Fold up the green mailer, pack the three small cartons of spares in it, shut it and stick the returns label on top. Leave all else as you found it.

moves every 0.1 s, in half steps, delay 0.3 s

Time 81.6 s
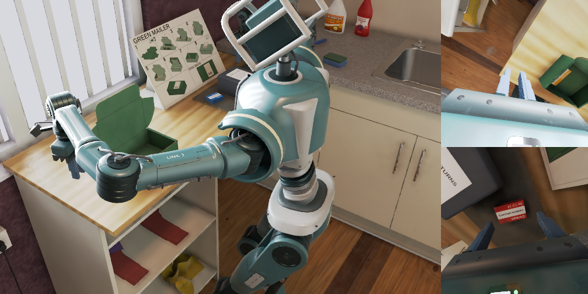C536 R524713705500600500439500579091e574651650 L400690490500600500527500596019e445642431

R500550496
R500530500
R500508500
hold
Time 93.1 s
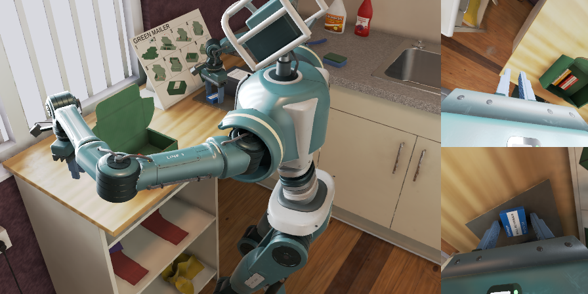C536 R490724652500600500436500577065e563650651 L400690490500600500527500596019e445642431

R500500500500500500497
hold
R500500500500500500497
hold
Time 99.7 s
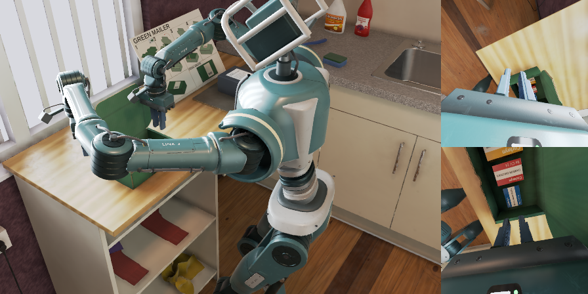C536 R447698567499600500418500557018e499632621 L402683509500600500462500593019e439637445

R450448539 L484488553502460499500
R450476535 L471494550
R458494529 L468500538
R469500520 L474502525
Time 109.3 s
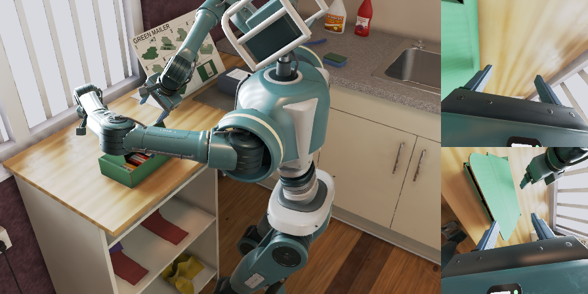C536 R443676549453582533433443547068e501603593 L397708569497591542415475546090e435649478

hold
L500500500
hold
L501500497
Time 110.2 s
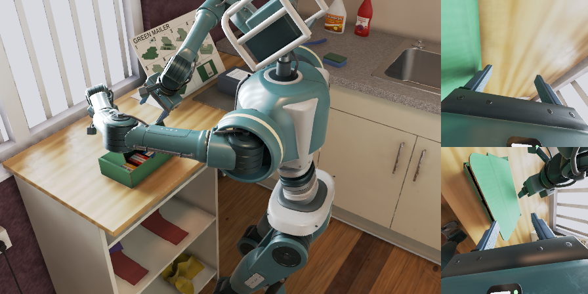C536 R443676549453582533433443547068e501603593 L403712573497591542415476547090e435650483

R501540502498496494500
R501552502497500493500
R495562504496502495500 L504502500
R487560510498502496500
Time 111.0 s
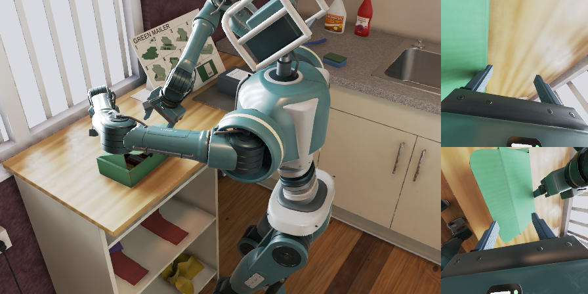C536 R446690548459587526426451547070e497609595 L403711571494590543414474544088e435649480

R476524515503500503497
R476522515
R479518516501500502493 L504502498499500498460
R491520508500500500500 L495490483499500498460
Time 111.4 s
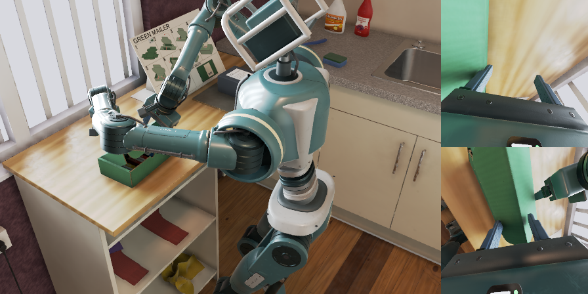C536 R441697551459587526427451547055e494613595 L404711571495591542414475545089e435649480

R506528498499500498496 L481470460499500498460
R513532490498500494500 L471458434507496491460
R515530489495500493500 L472458416515492478460
R511520491495500493500 L479466407521488467460
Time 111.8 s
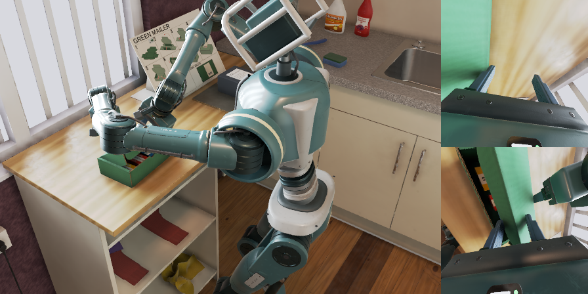C536 R438701554458587527427451547046e492616596 L404710570496591542414475545075e435649478

R507512495495500493525 L491472404522488460460e508520407
R507506495488500483500 L509482415516494456461
R510504493480502469500 L529494435506502458500
R514506492481500471500 L531502456500506465500
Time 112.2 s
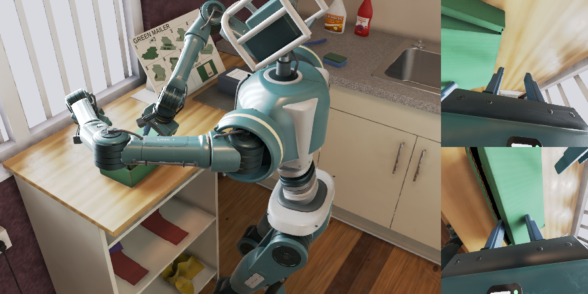C536 R440706552461589525425454548043e491618596 L398702552506586551409484537039e434649461

R514510492487500480500 L526504469500506474500
R514518492490500482500 L516502482500504485500
R507522497492500486500
R504524498493500490500
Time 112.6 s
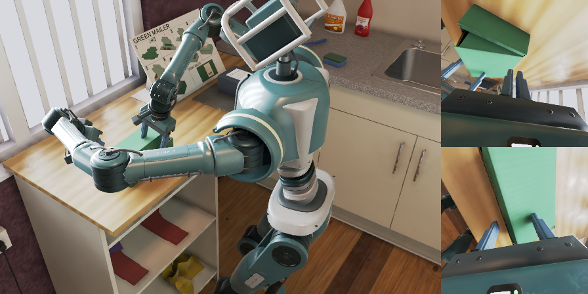C536 R442707551475596516420471552069e491623601 L402699538528577557407507535008e436653450

R503522501495500493500
R503518501
R501516502
R501512502
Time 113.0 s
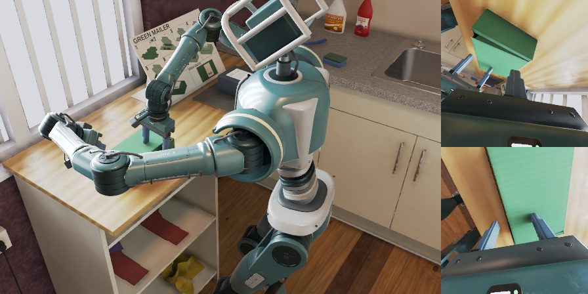C536 R444711549487599509417484553068e489627603 L405700535536574557409516537000e436654449

hold
hold
hold
R499476503498500496486
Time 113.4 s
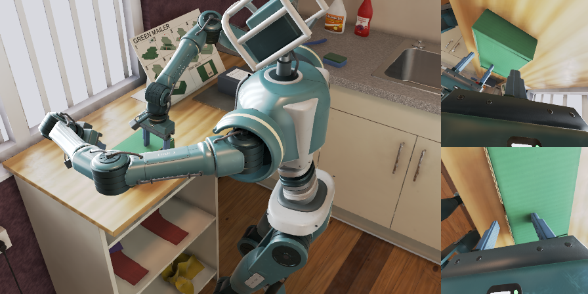C536 R444713549488599507417486553068e489629603 L405700535536574556409516537000e436654449

R501442508497500493500
R519424533494502496500e539458540
R542430562494502502500
R560450583496500506500
R568472592498500510500
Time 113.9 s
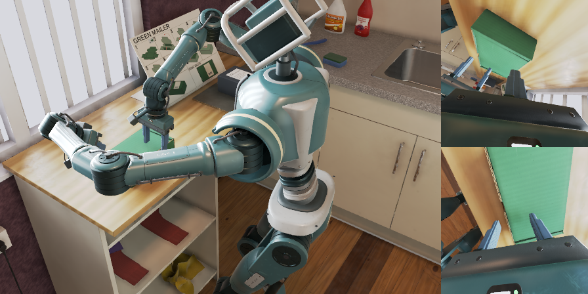C536 R444707550490599506416488554057e490627604 L405700535536574556409516537000e436654449

R575480596498502510500
R575484596498502510500
R575490598498502512500e626510580
R575496596498500512500
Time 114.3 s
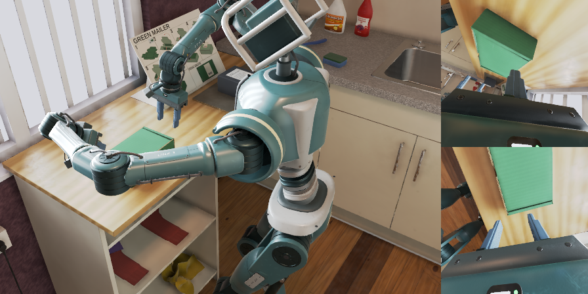C536 R456695567485599503417486555054e507619623 L405700535536574556409516537000e436655449

R575498596500500509500
R575502596500500509500
R575502598498500510500
R578502599498502510500
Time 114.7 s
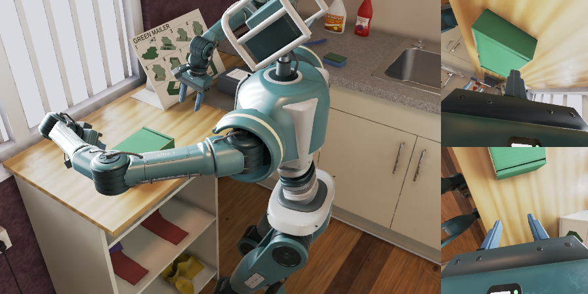C536 R472692588476597500419480556054e535622642 L405700535536574556409516537000e436654449

R575502598500502509500
R575502598500500509500
R575502598500500511500e617626447
R575504598500500511500e592616436
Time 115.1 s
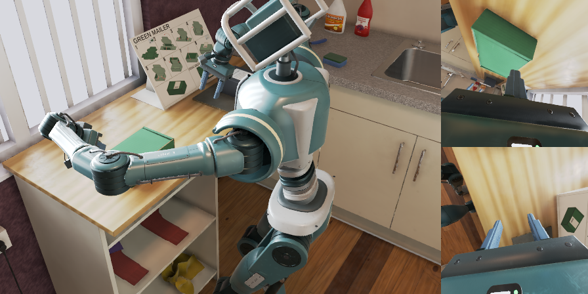C536 R488692610468595498422475557054e570642650 L405700535536574556409516537000e436655449

R576504600500500509500e572598434
R576504600500500509500e552576438
R575506598500500509500e540558446
R575506598500500511500e528542455
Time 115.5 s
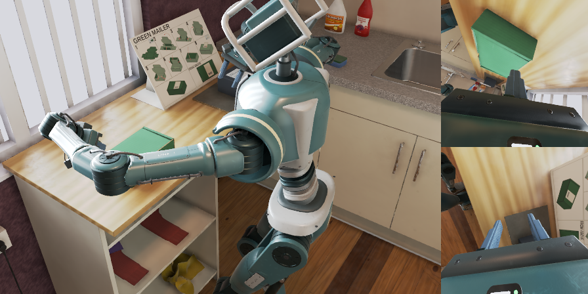C536 R505692631460592497424469557054e596669639 L405700535536574556409516537000e436654449

R564510581500500509500e518526471
R549516564500502504500e511518480
R527524538501502502500
R511530515
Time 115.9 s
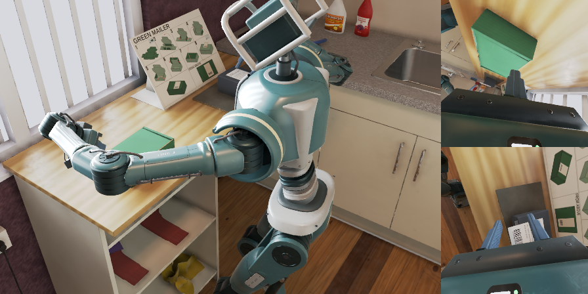C536 R521693652452588496427463557054e605683627 L405700535536574556409516537000e436654449

R504522505
hold
hold
hold
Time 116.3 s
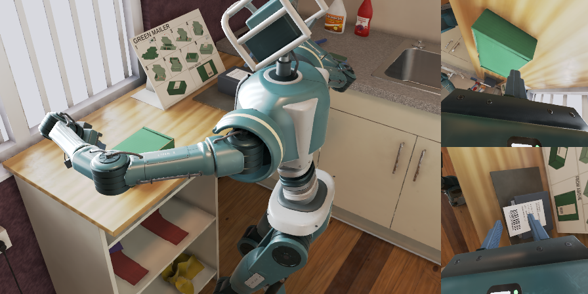C536 R527698661450586496428461557054e608686623 L405700535536574556409516537000e436654449

R498520505
R495538509500498500500
R490540513e497508499 L500500500
R487532515e493506503
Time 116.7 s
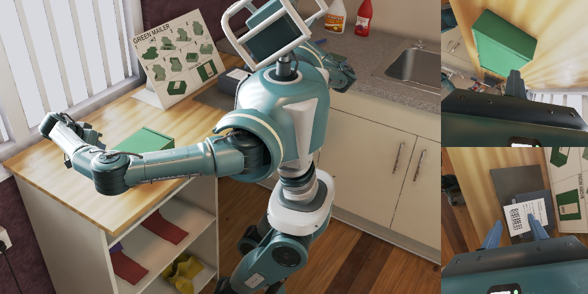C536 R527699662450586496428461557054e608686623 L405700535536574556409516537000e436654449

R487514510e492500508
R490498507
R493488505
R493482505
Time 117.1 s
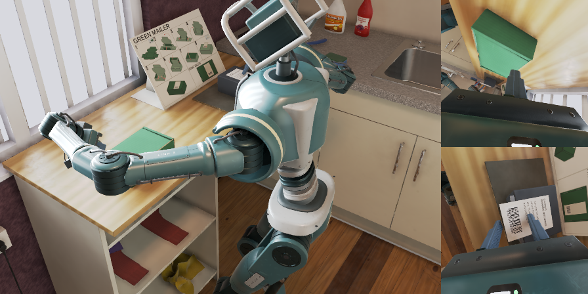C536 R525707664450587495428461557054e607687623 L405700535536574556409516537000e436654449

R493478505
R491478508
R489482509
R489484509500500500460
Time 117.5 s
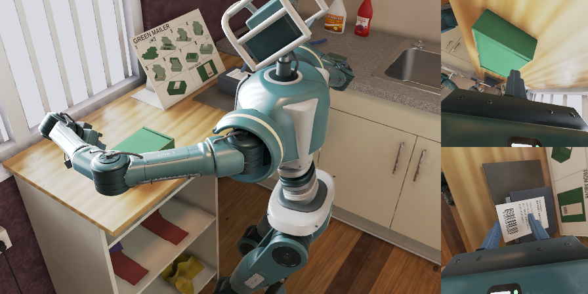C536 R524704665450587496428461557054e606685625 L405700535536574556409516537000e436655449

R495494504500500500460
R502504499501500502460
R505508496501500502461
R507508495e502514490
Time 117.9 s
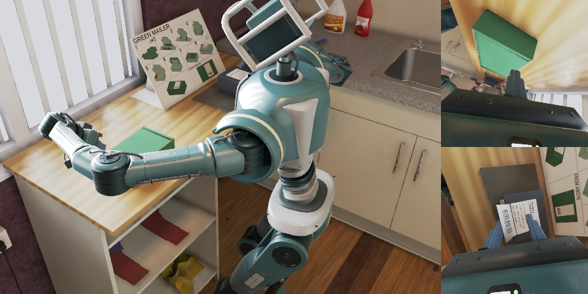C536 R522700666450587495427462557044e605682628 L405700535536574556409516537000e436654449

R508510494
R508504494
R507502495
hold
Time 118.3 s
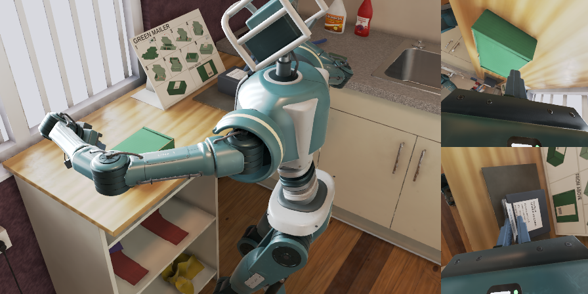C536 R523701666450586495427461557008e605684627 L405700535536574556409516537000e436655449

hold
hold
R495476504
R488448507
R475418509e473464542
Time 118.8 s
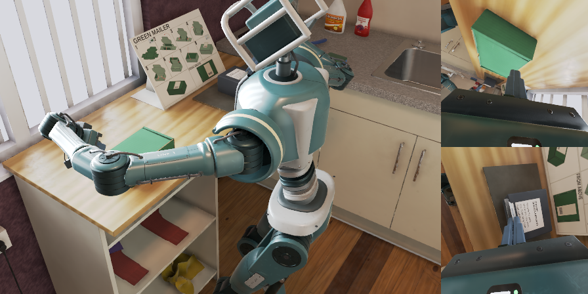C536 R524701665449586496428460557000e606685625 L405700535536574556409516537000e436655449

R464406498e462456549
R447430462503500501500e474462535
R431464425503498503500e483476521
R425484408502498504500e482478519
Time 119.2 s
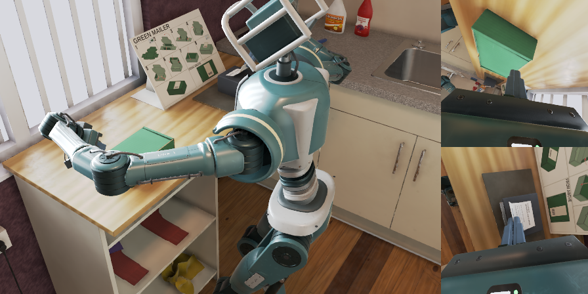C536 R521691666450586496428461557000e603680631 L405700535536574556409516537000e436655449

R425490408502498506500e483470521
R423494407e477458527
R422496405502498504500e466446532
R421498403502498506500e455434533
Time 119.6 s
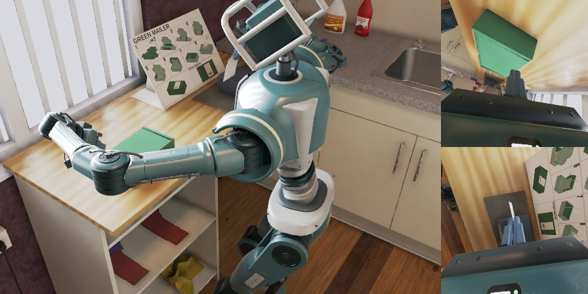C536 R508680652449586497428459555000e597673637 L405700535536574556409516537000e436654449

R421498403502496506500e441422534
R422498405502496506500e426410530
R420500406502498506500e410402524
R420500406502498506500e396398512
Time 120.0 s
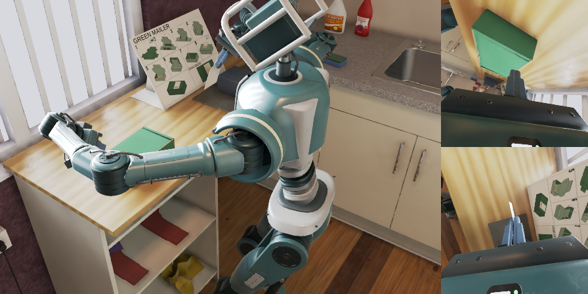C536 R491679631446584498428456554000e589660644 L405700535536574556409516537000e436654449

R420500406502498506500
R422500405502498506500
R421500403502496506500
R420500406502496506500e371432458
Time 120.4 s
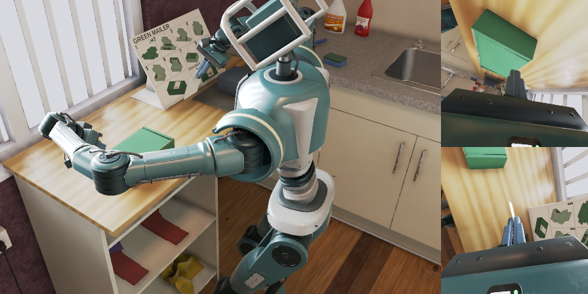C536 R474679611444583499428452551000e570639649 L405700535536574556409516537000e436655449

R420500406502496506500e374442446
R419502404e379460437
R419502404499498503500e385476430
R422502405499498503500e396484427
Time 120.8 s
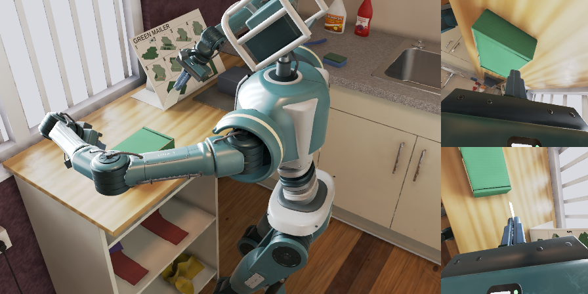C536 R457679590442581499429449549000e541621643 L405700535536574556409516537000e436654449

R423504407500496504500e406492423
R433508422
R450510441502498504500
R470518467503498507500
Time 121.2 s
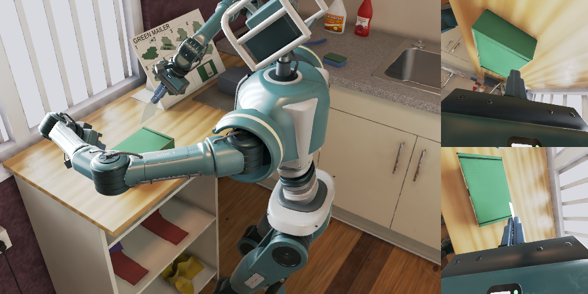C536 R442680572441581499429448548000e516615627 L405700535536574556409516537000e436654449

R485524487504500509500
R494516496502500506500
R499506498
hold
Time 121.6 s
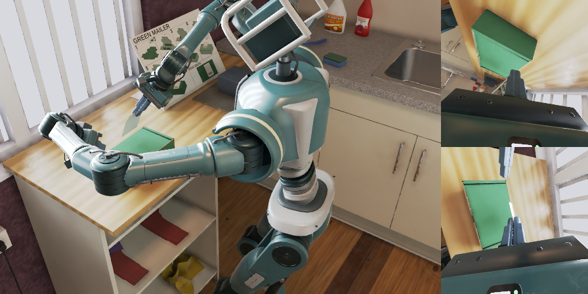C536 R430683555438579499430445545000e503616615 L405700535536574556409516537000e436654449

hold
R500512504
R498524505 L501500502
R501524502 L509502516
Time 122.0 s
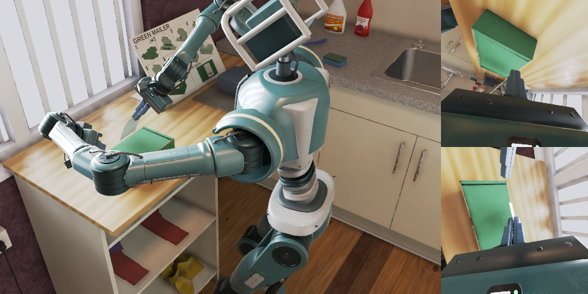C536 R429685555436577500431443545000e502617614 L405700535536574556409516537000e436654449

R506518498 L520504531
R516518491 L527506543
R522522486 L530506550
R523526483e491502489 L532506554
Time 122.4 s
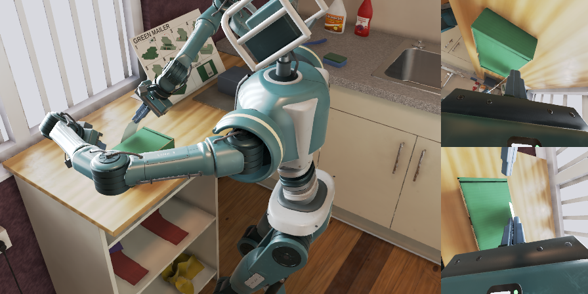C536 R429689555436577500431443545000e501619615 L406700536536574556409516537000e436655450

R523532483 L533506556
R522536486 L534510553e496496530
R518540490 L533516547
R512540493 L528516540
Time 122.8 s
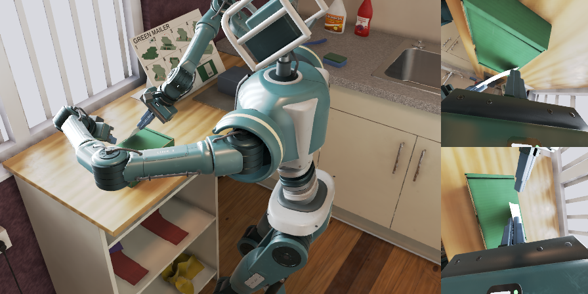C536 R433694553436577500431443545000e499620614 L412701547536574556409516537000e435655455

R507534495 L521518528
R503524497 L514522518
R502514499 L508524509
R500506500 L503522503
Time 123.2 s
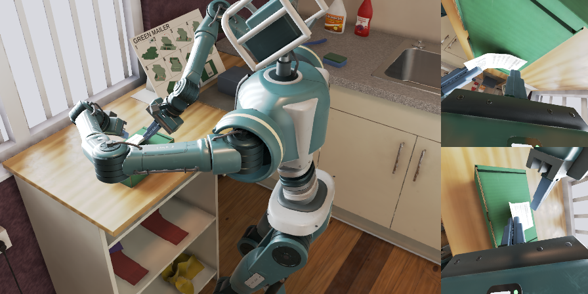C536 R437702550436577500431443545000e496624612 L419704558536574556409516537000e434655461

R500502500503500501500 L500518500
L500516500
R500500500500500500500 L500518500
hold
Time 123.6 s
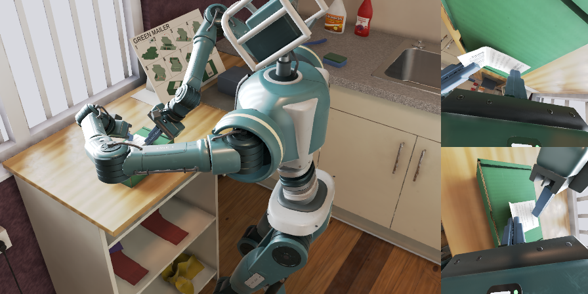C536 R438706550436577500431443545000e495626612 L421709560536574556409516537000e434658463

hold
R500500500499500498510
hold
R498500501
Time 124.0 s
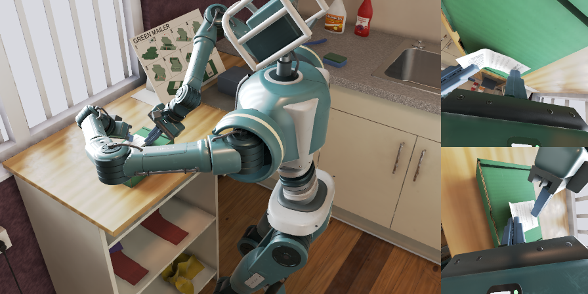C536 R438706550436577501432442544000e494626612 L421709560536574557409515538000e434658463

hold
R500496500 L500518500
R503488497
R508480492
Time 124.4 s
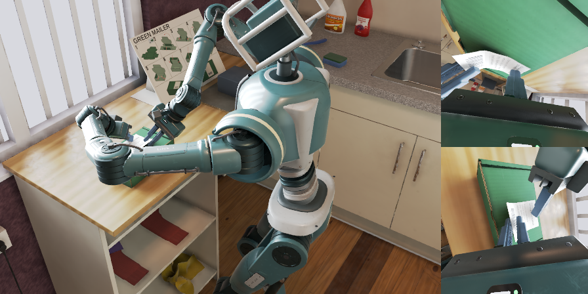C536 R438705550436577500431443545010e494626612 L421709560536574557409515538000e434658463

R513476490e508476492
R508480494507504501490
R500488500520514502500
R493492505532522504500
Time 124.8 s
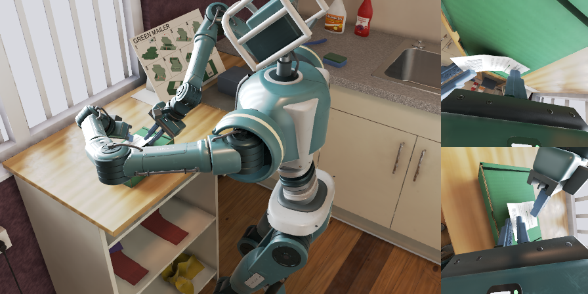C536 R439703549436577500431443544010e495625611 L421709560536574557409516538000e434658462

R490492507541528504500
R478502514537526506500
R459520526523516503500
R454538531512508502500
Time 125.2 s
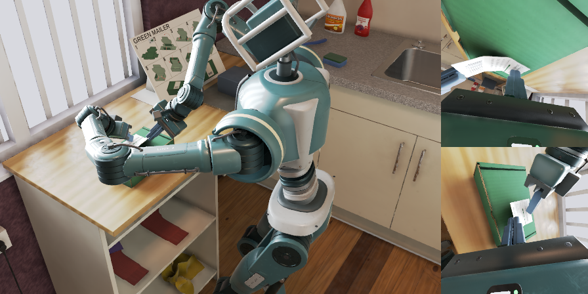C536 R440700548435574517436435542000e492620601 L421709560536574557409516538000e434658463

R468546521
R486552508
R501544497
hold
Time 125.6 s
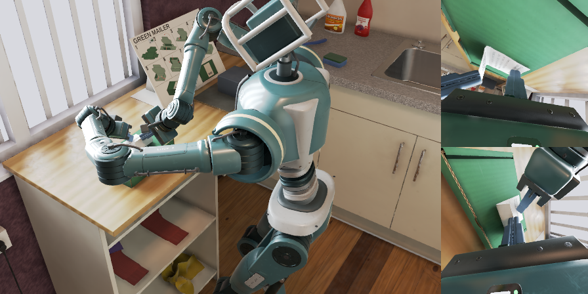C536 R433702553437566541445425536000e487622589 L421709560536574557409515538000e434658462

hold
R498502501500500500500 L498502501500500500500
hold
hold
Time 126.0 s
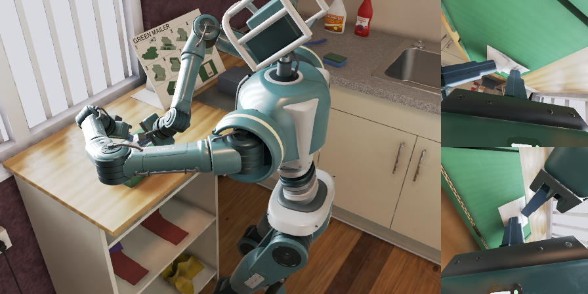C536 R431709554437566541444425536000e485627588 L421709560536574557409515538000e434658462

hold
hold
R500512500497500497500
R502518499
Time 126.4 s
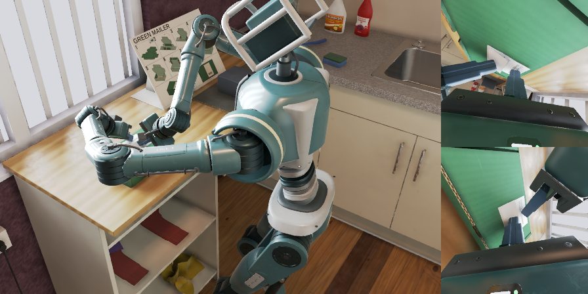C536 R431709554437566541445424535000e485626588 L421709560536573558409515538000e434658462

R503516497497498497500
R505512496
R508506494
R515500489
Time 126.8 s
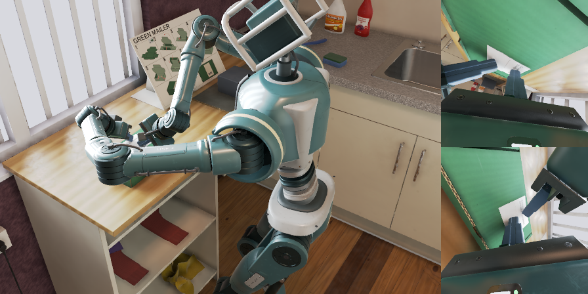C536 R431709554437566541445425536000e485627588 L421709560536574557409515538000e434658462

R532500478
R546506469
R537512475
R521518484
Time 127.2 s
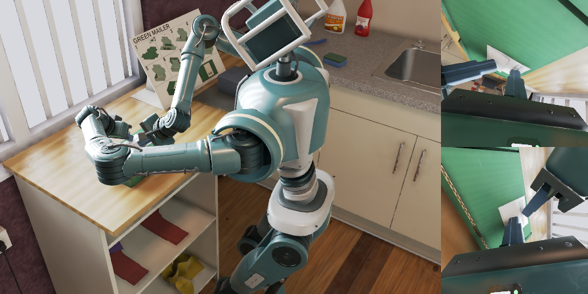C536 R431709554437566541445425536000e485627588 L421709560536573557409516538000e434658462

R511516491
R508512494
R508512494
R508512494498500494500
